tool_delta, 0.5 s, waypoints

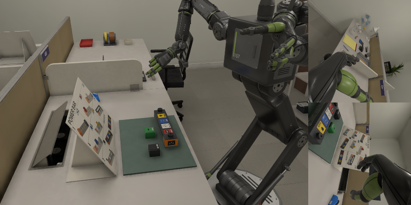R -28 513 1343, -78 62 0, -16 -20 -97, 59, tips 14 10 124, 24 84 125, 6 84 125, -10 40 66, -21 39 59. L 256 177 651, -92 14 -37, -39 -33 86, 96, tips 15 12 123, 21 -106 124, 4 -106 125, -13 -107 122, -28 -104 102. Base. Camera 734, -1 46 89, 100 1 0

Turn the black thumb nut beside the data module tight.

done
